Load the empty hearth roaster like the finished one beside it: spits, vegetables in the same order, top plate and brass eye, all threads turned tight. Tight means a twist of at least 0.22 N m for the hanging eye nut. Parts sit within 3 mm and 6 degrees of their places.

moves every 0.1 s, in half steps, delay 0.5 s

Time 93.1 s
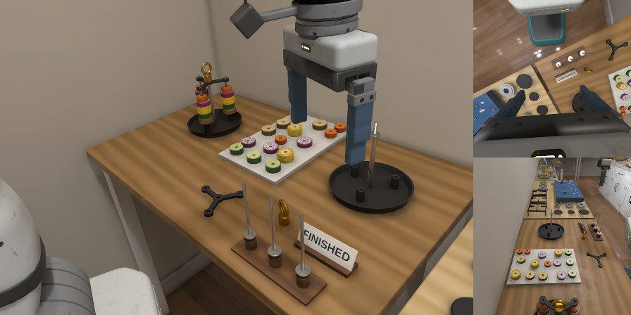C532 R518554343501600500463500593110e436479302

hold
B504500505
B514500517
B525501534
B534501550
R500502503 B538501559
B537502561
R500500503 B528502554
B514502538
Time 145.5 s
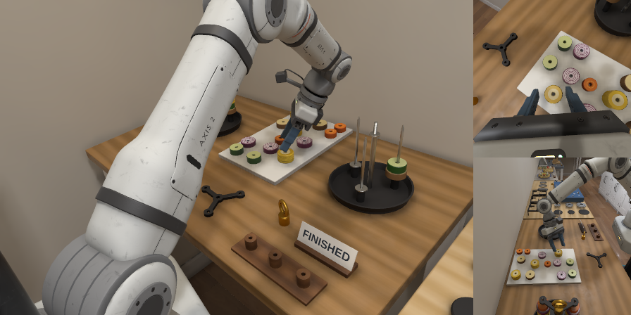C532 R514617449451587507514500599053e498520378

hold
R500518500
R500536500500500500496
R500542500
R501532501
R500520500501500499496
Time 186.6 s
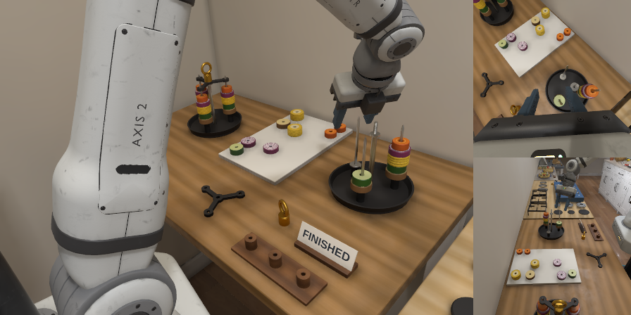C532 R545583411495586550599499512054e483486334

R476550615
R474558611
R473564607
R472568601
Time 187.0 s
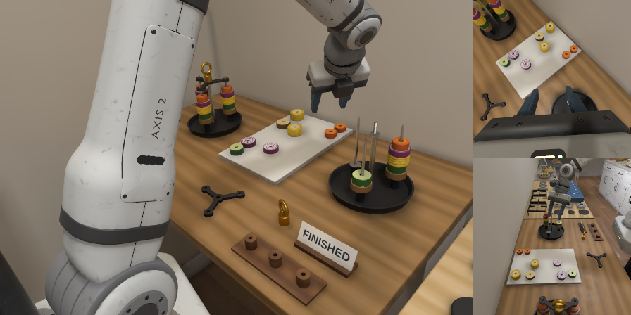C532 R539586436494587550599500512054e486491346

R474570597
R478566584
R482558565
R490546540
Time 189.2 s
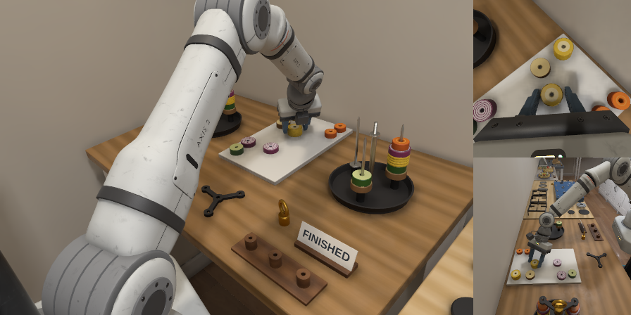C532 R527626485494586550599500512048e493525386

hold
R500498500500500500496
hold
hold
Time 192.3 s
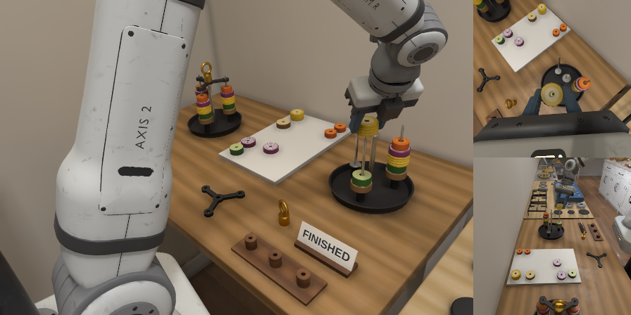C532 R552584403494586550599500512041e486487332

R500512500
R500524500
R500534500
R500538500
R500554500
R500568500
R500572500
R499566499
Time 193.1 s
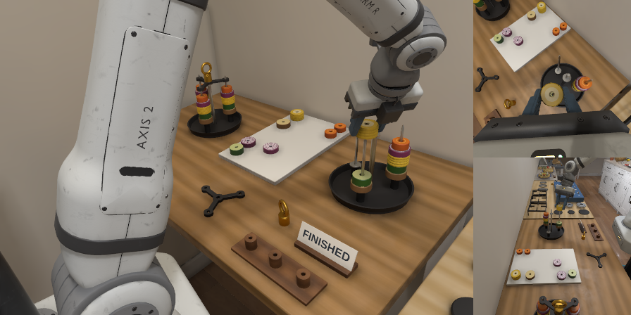C532 R552588403494586550599500512041e488488333

R499550499
R500534500
R500518500
R499510499500500500510
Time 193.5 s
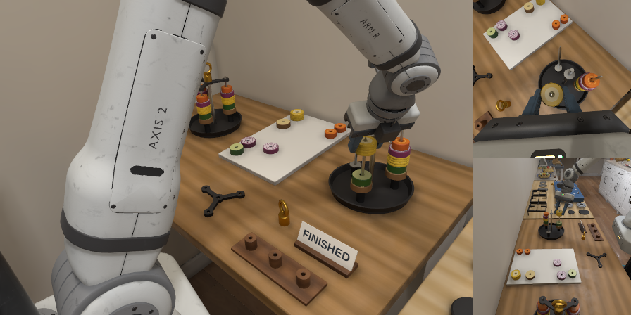C532 R552598403494586550599500512041e492490335

hold
R500502500
hold
hold
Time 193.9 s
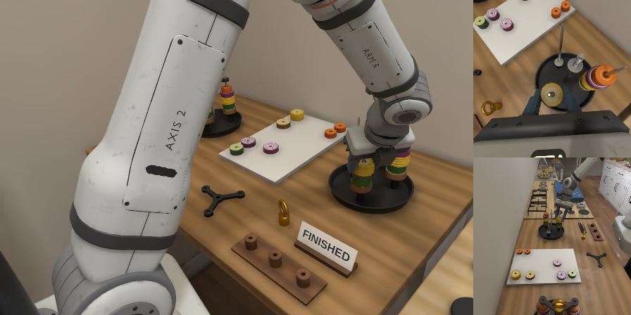C532 R552609403495586550599500512041e498494339

hold
R500478497
R500456494
R501430490
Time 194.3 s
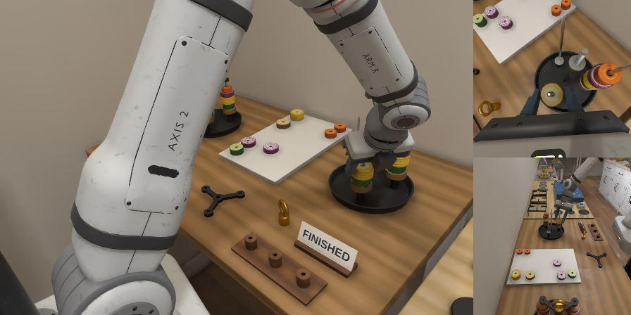C532 R552610403495586550599500512051e498494339

R498416493500498500500
R489406506
R474406527500496500503
R450428560500492500500
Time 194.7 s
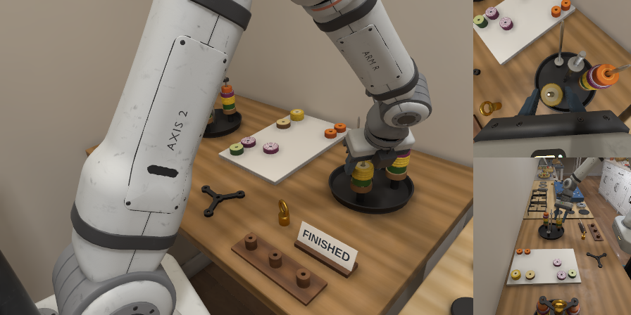C532 R552608403495586550599499512051e497494339

R434460589500488500500
R427506602500486500500
R427538602500486500500
R428558598501486501500
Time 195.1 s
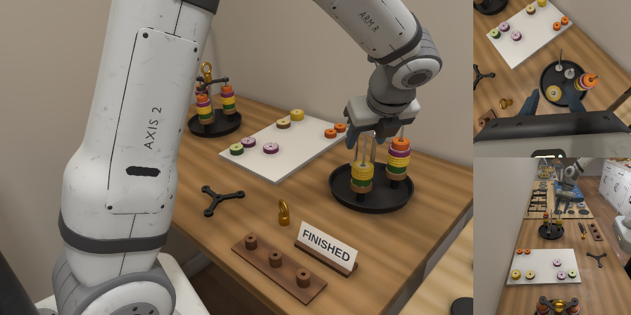C532 R550590403494586550599499513051e489489333

R431566598501488501500
R433568596501488501500
R430570596500488500500
R430568596500486500500
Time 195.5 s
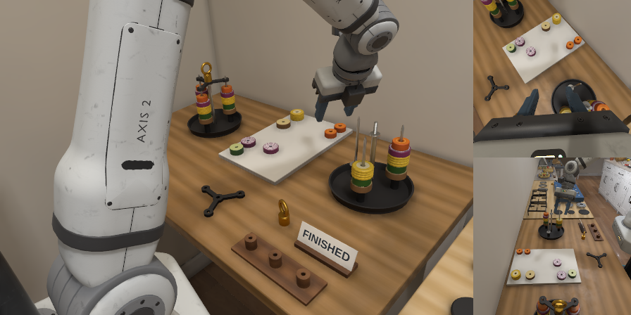C532 R537585421491587549598499521054e483487337

R431566595503488500500
R441560585503492500500
R451554569
R470546543500498500500
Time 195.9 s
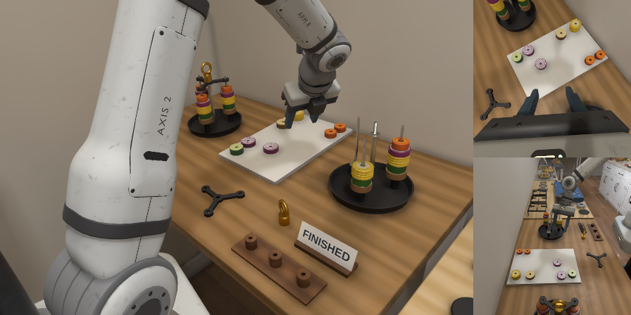C532 R523598441485587548596500530054e485493350

R486538520
R497522506
hold
hold
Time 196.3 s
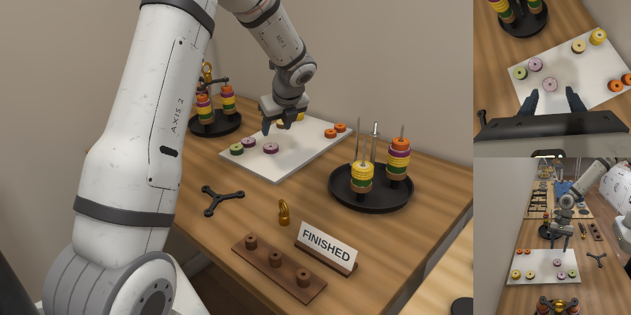C532 R509611459482586547593499537054e484502366

hold
hold
hold
hold
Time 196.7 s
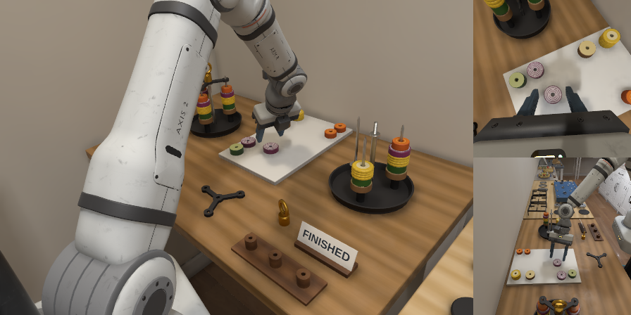C532 R506617464482587547593500537054e485507373

R501518499
R500536497500500500496
R500544497
R500534500
R500520500
R500508500500500500496
hold
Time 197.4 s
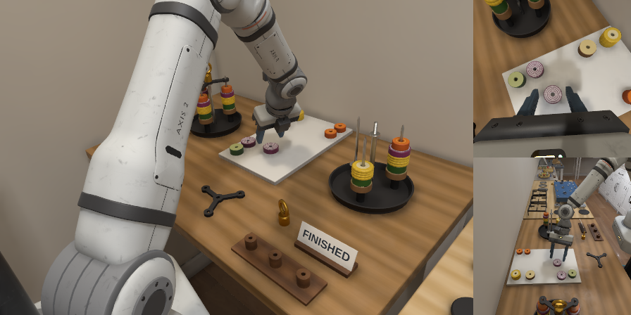C532 R507621464482586547593500537054e485508374

R500500500500500500496
R500500500
R500500500500500500496
hold
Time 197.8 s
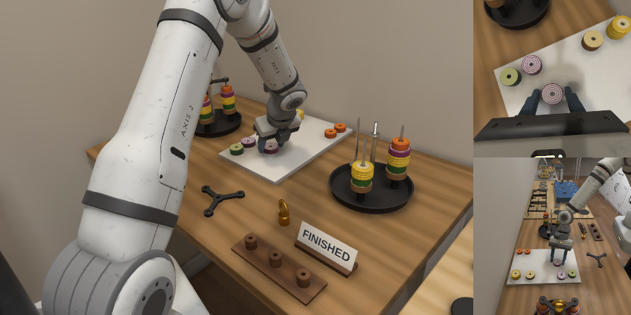C532 R507626464482586547593500537046e486511376

R500500500500500500496
hold
R500500500500500500506
R500496500
R500480500
R503462497
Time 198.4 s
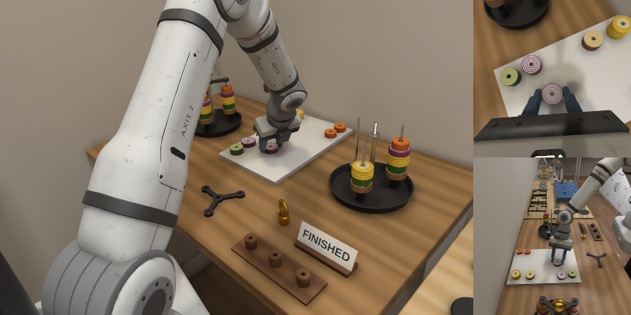C532 R507626464482586547593500537042e487511376

R511444483500500500506
R525438466500502500500
R544436443500506500500
R558436422500510500500
R566438411500512500500
R567440409500512500500
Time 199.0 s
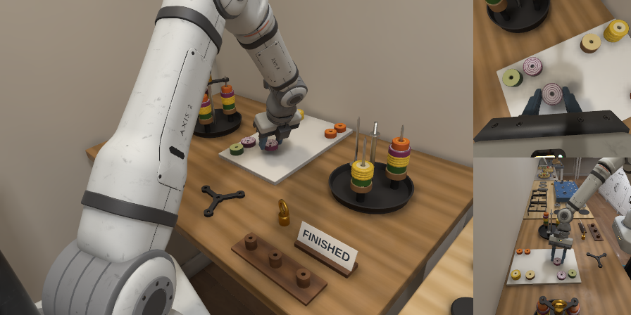C532 R507622463482586547593500537041e486509375

R567442409500512500500
R569442408499514499500
R570444407499514499500
R570446407499514501500
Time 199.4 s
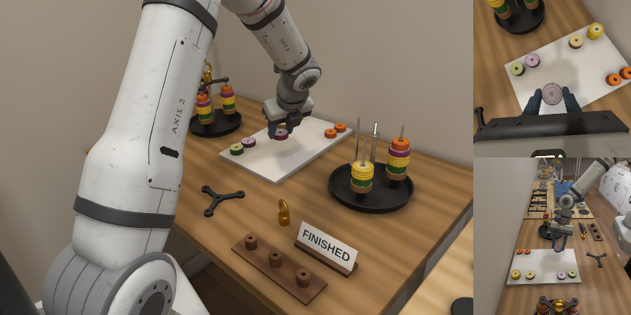C532 R517608450484586548595499532041e486498359

R573450407499514501500
R570452409500512500500
R561458420499510499500
R551470432499506499500
